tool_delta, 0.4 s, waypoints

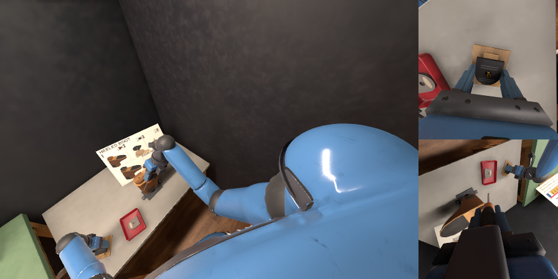R -283 627 300, -49 84 -23, -56 -50 -66, 30. L -589 953 48, 0 100 -1, -95 0 -30, 56. Base. Camera 986, 0 76 65, 100 0 0

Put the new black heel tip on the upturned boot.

R500500501499500499470 L500500496499500498490 B500500500
